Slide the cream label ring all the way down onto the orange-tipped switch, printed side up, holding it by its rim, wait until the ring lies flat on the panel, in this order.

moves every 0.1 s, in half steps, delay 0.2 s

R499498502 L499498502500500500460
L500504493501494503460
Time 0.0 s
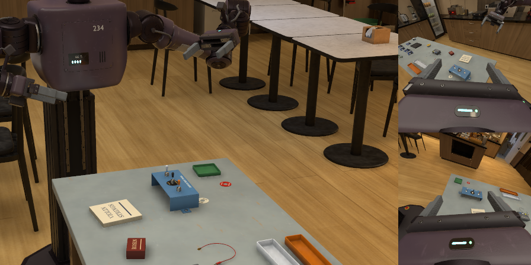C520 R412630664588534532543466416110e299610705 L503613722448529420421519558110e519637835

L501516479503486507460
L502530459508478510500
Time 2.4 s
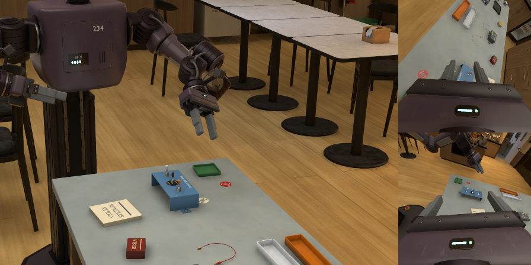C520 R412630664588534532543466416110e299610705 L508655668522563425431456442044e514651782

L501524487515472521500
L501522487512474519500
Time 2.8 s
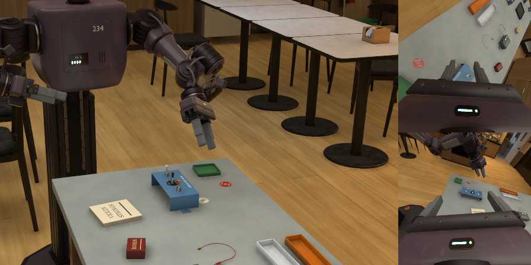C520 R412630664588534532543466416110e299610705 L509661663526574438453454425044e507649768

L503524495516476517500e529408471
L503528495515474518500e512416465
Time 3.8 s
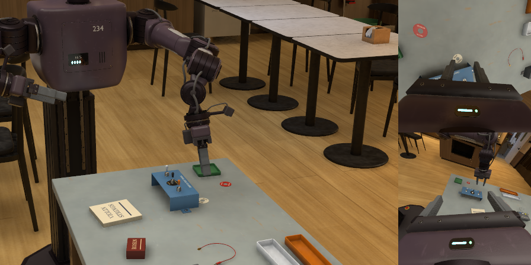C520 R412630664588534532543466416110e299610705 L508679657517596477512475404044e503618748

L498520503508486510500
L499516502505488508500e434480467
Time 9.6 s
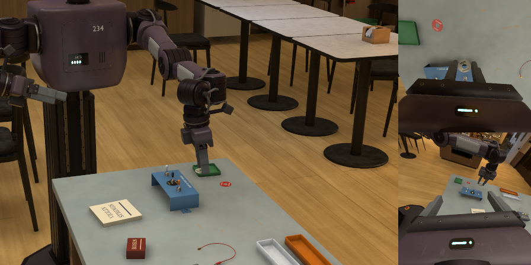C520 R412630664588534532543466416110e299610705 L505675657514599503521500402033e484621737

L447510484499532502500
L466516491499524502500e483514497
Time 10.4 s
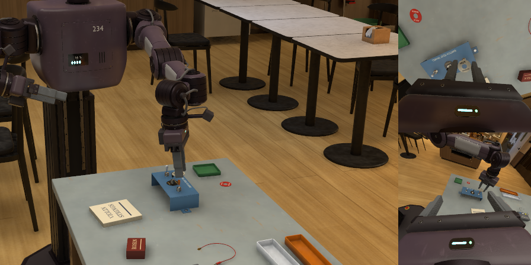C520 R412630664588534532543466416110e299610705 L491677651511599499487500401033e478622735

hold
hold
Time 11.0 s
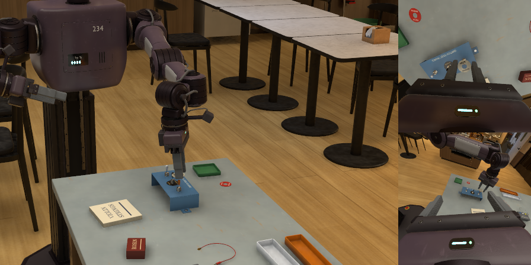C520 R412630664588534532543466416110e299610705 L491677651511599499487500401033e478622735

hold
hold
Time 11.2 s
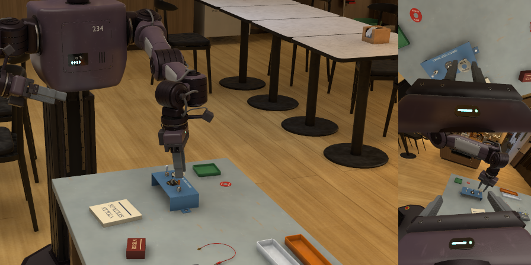C520 R412630664588534532543466416110e299610705 L491677652511599499487500401033e478623735

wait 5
L501504505
L502508504
L501510505
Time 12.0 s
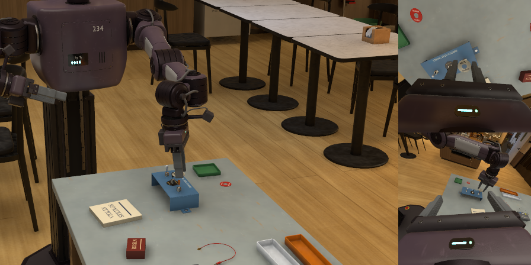C520 R412630664588534532543466416110e299610705 L491677652511599499488500401033e478623735

L500510507
L500514507
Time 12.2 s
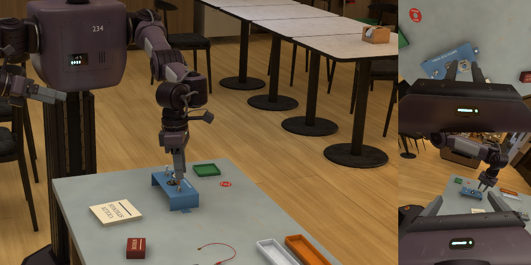C520 R412630664588534532543466416110e299610705 L491678652511599499488500401033e478623735

L499518506
L500518504
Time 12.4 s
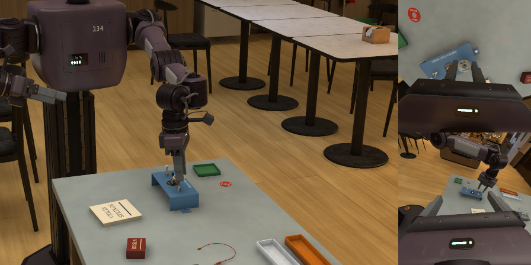C520 R412630664588534532543466416110e299610705 L491679652511599499488500401033e478624736

L501516505
L500514507
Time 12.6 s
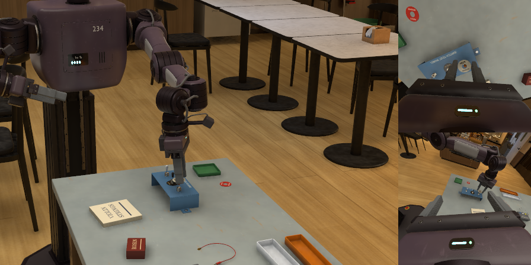C520 R412630664588534532543466416110e299610705 L491681652511599499487500401033e478625736

L499512506
L500508504
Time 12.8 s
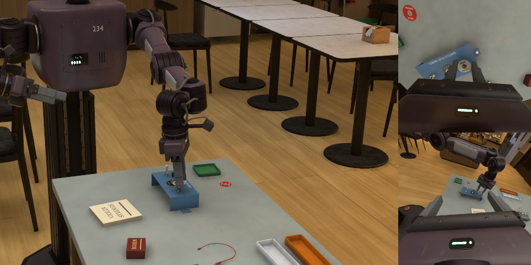C520 R412630664588534532543466416110e299610705 L492684652511599499487500401033e478625736

L499506506
L500504507
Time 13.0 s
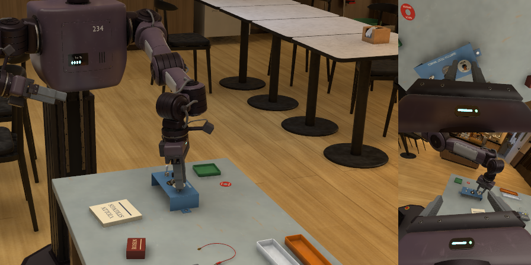C520 R412630664588534532543466416110e299610705 L492685652511599499488500401033e478626736

hold
L500502507
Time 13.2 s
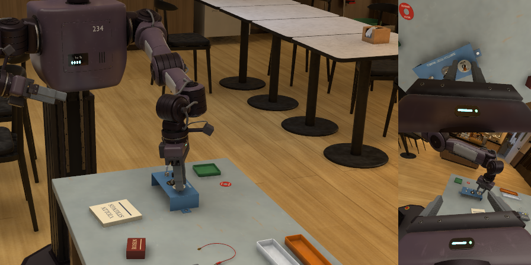C520 R412630664588534532543466416110e299610705 L491686652511599499488500401033e478626736

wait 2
L500498504
L501494503
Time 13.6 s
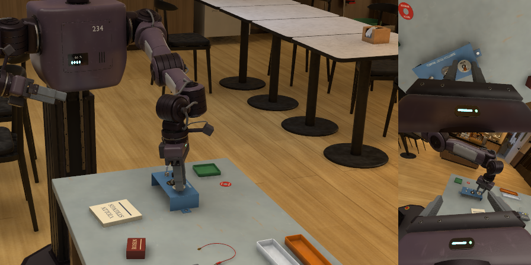C520 R412630664588534532543466416110e299610705 L491686652511599498488500401033e478627736

L501492503
hold
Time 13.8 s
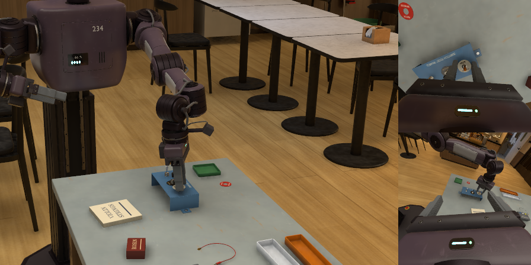C520 R412630664588534532543466416110e299610705 L492686652511599499488500401033e478626736

L499500506
L500502507
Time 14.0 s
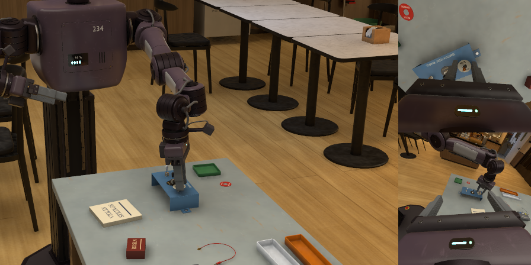C520 R412630664588534532543466416110e299610705 L492685651511599499488500401033e478626736

L500504507
hold
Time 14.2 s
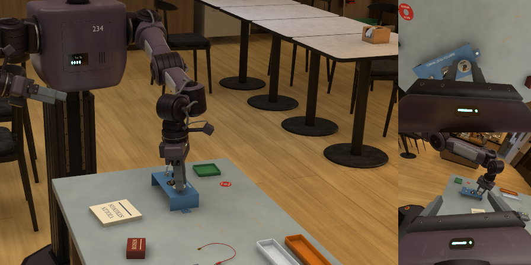C520 R412630664588534532543466416110e299610705 L492686651511599499488500401033e478626736

L499502506
hold
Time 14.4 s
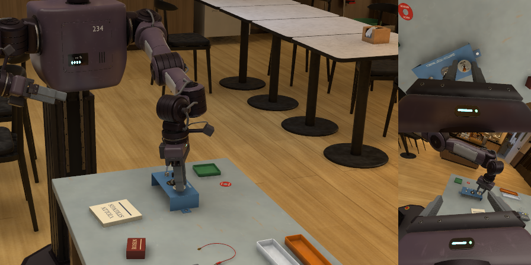C520 R412630664588534532543466416110e299610705 L492686651511599499488500401033e478626736

hold
hold
L501502505
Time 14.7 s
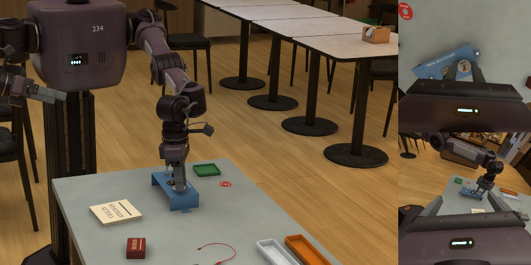C520 R412630664588534532543466416110e299610705 L492686651511599499488500401033e478626736

L500506507
L500506507
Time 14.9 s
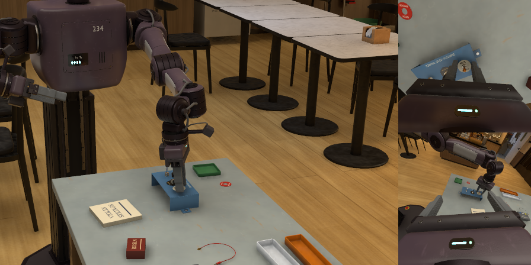C520 R412630664588534532543466416110e299610705 L492687651511599499488500401033e478626736

L501504505
L501502505
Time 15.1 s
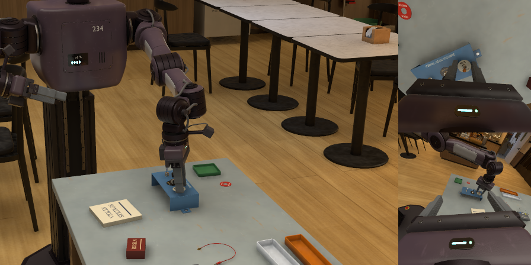C520 R412630664588534532543466416110e299610705 L492688651511599499488500401033e478627736

hold
hold
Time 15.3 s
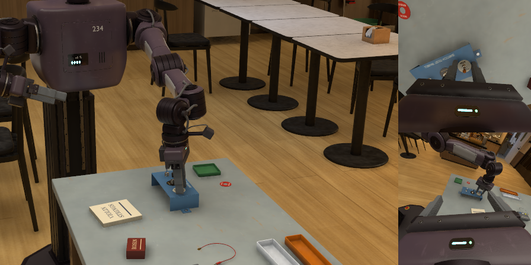C520 R412630664588534532543466416110e299610705 L492688651511599499487500401033e478627736

L499500506500500500511
hold
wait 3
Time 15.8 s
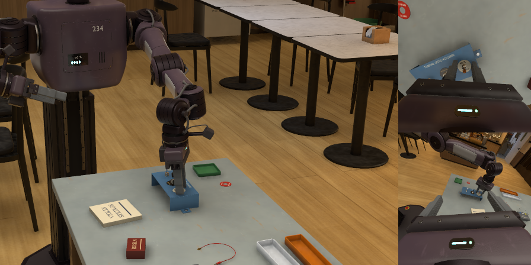C520 R412630664588534532543466416110e299610705 L492688651511599499488500401033e478627736

hold
L500500504
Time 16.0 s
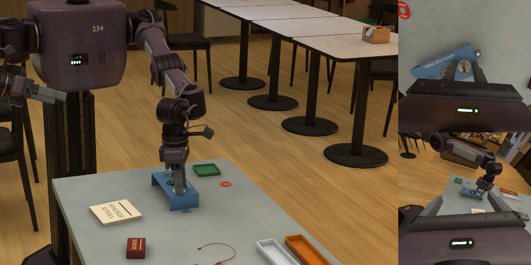C520 R412630664588534532543466416110e299610705 L492688652511599499488500401043e478627736

Le495518504
Le491542511
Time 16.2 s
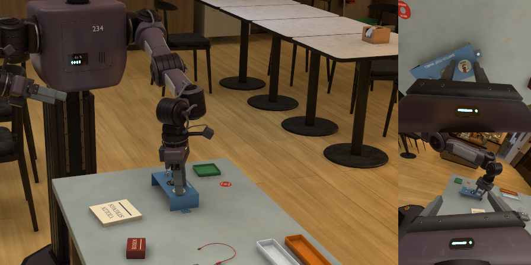C520 R412630664588534532543466416110e299610705 L492688652511599499488500401044e478627736

Le487548513
Le487538511
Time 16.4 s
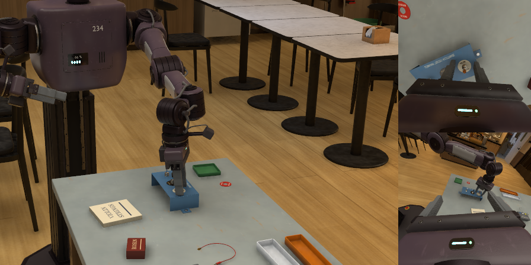C520 R412630664588534532543466416110e299610705 L492688651511599499488500401044e478629737

Le488528509
Le489522507
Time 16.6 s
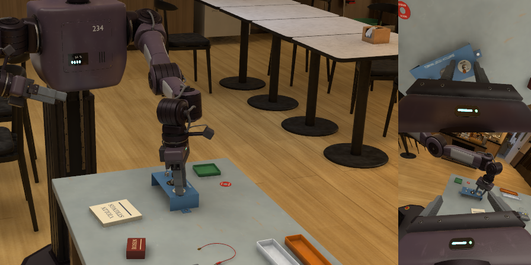C520 R412630664588534532543466416110e299610705 L492688651511599499488500401044e476635738

Le490518505
Le491514504
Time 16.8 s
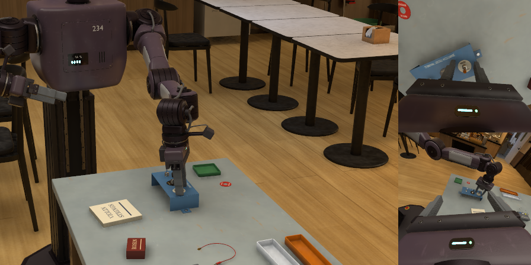C520 R412630664588534532543466416110e299610705 L492688652511599499488500401044e475639740

hold
Le493504500
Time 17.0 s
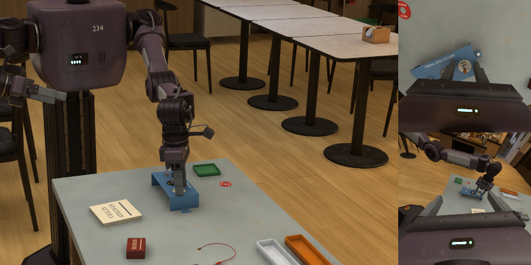C520 R412630664588534532543466416110e299610705 L492688652511599499488500401044e474641741

L498494503
L500484504
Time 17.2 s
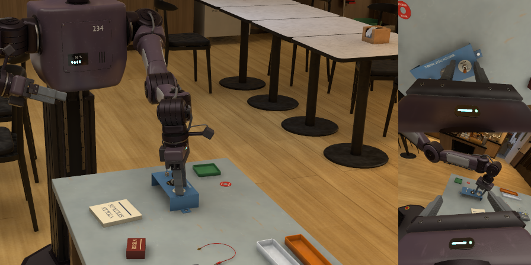C520 R412630664588534532543466416110e299610705 L492688652511599499488500401044e473643741

L501462503497502501500
L501442503496500500500
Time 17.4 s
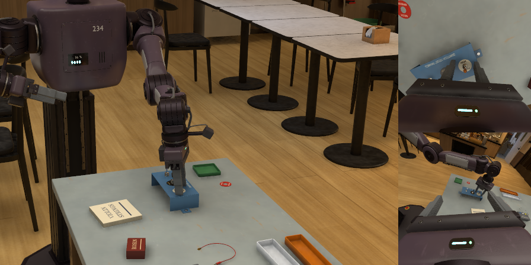C520 R412630664588534532543466416110e299610705 L492688652511599499488500401044e472644742

L500426507488500497500
L498416515477500495500
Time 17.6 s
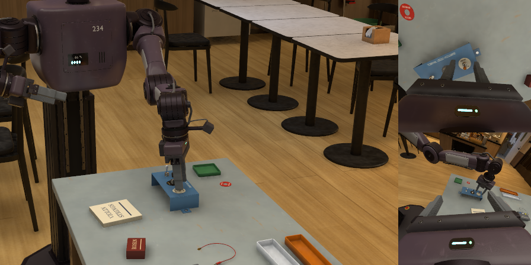C520 R412630664588534532543466416110e299610705 L492685652511599498487499401044e472644742

L494424534471500494500
L491436553469500493500e495570551
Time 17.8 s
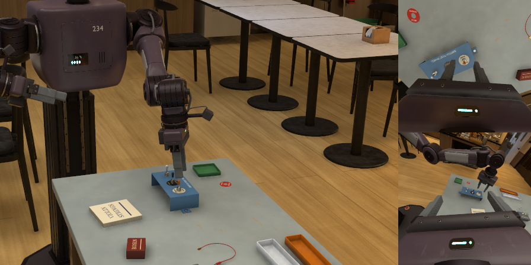C520 R412630664588534532543466416110e299610705 L491674652512599491487493401044e472645742

L487450563471500494500e497566555
L487460563474500493500
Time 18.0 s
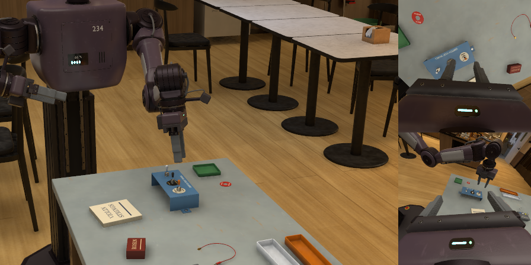C520 R412630664588534532543466416110e299610705 L491666656515597480487482403044e471651746

L491472549482500496500
L495484532488500497500
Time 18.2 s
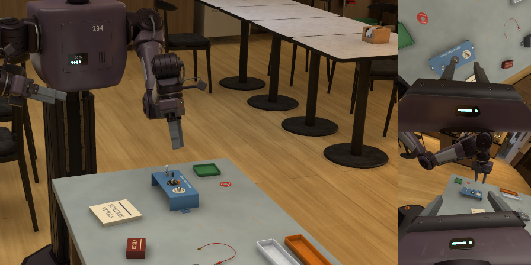C520 R412630664588534532543466416110e299610705 L489661663517593469486471405044e471659752

L497492517494500499500
hold
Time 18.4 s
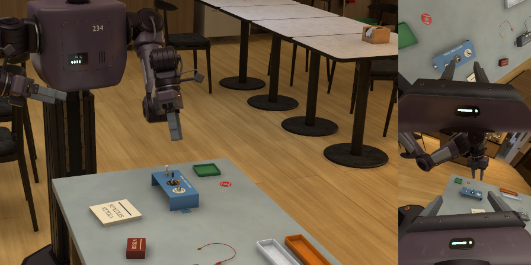C520 R412630664588534532543466416110e299610705 L488658668519591463486465407044e470664757

hold
hold
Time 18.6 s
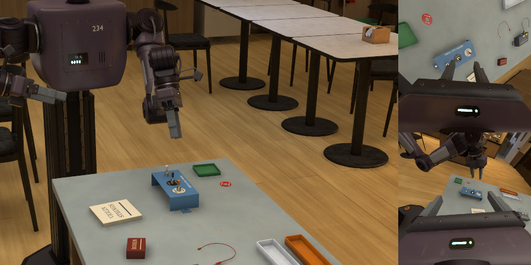C520 R412630664588534532543466416110e299610705 L488658669519590461486463408044e470666759

hold
hold
hold
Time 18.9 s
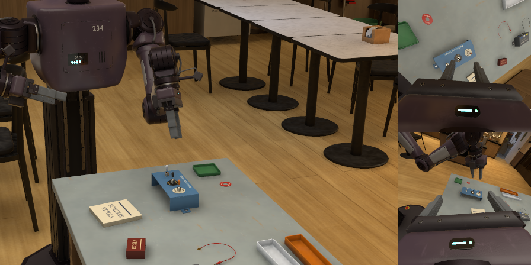C520 R412630664588534532543466416110e299610705 L488658669519590461486464408044e470666759

L501500498
hold
hold
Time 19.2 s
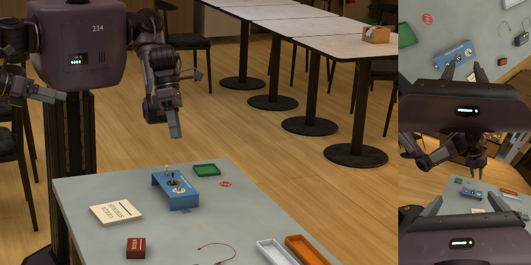C520 R412630664588534532543466416110e299610705 L488658668519590462486464408044e470666759

hold
hold
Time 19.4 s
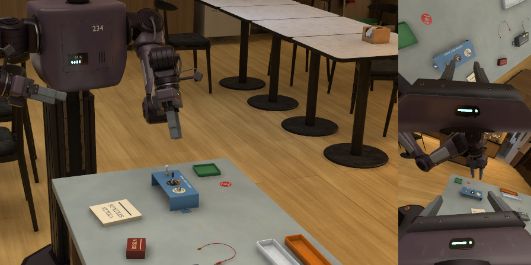C520 R412630664588534532543466416110e299610705 L488658668519590461486464408044e470665759

hold
hold
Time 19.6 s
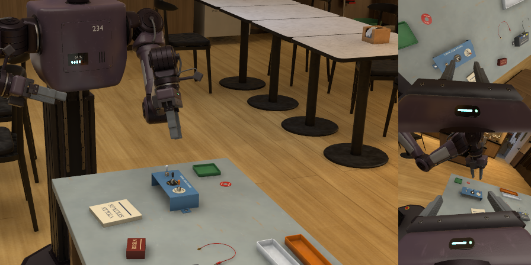C520 R412630664588534532543466416110e299610705 L488658668519590461486464408044e470665759

hold
hold
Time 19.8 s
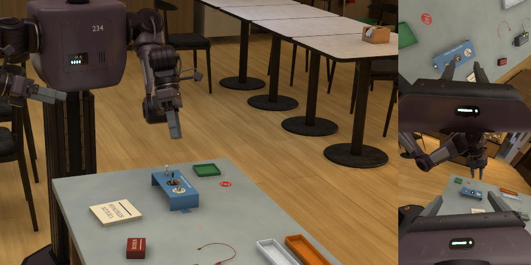C520 R412630664588534532543466416110e299610705 L488658668519590461486464408044e470665759

hold
hold
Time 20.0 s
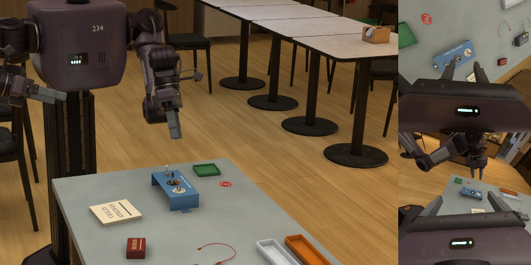C520 R412630664588534532543466416110e299610705 L488658668519590462486464408044e470665759

hold
hold
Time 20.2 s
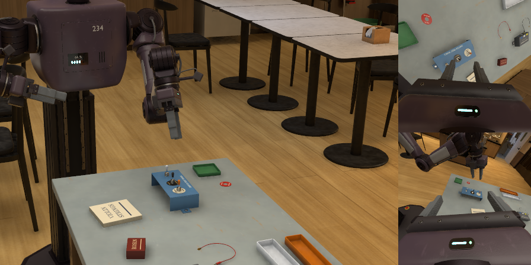C520 R412630664588534532543466416110e299610705 L488658668519590462486464408044e470665759

hold
hold
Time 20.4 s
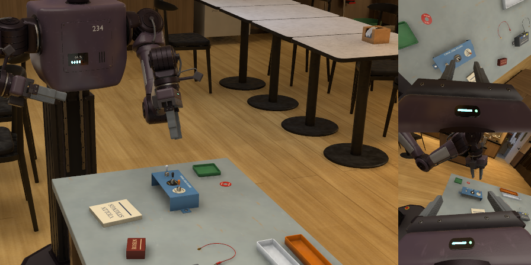C520 R412630664588534532543466416110e299610705 L488658668519590462486464408044e470665759

hold
hold
